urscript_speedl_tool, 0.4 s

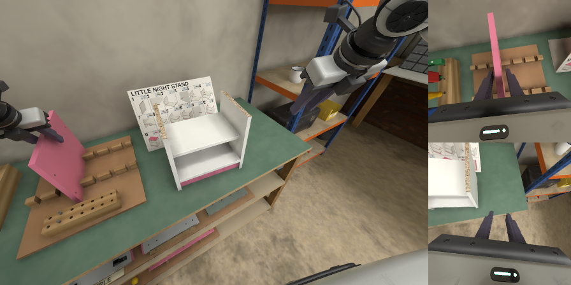R 250 231 389, 1 88 48, 97 -12 20, 36. L -583 382 411, -24 87 43, 88 0 48, 36. Base. Head -15 43. Camera 586, 0 69 73, 100 0 0

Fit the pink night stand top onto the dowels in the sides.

speedl(in_tool([0.000, 0.000, 0.000, 0.00, 0.00, 0.00]), a=5) # right
rq_move(184) # right
speedl(in_tool([-0.001, -0.001, 0.047, 0.00, -0.01, 0.00]), a=5) # left
rq_move(255) # left
set_base([0.000, 0.000, 0.000])
set_head([0.00, 0.00])
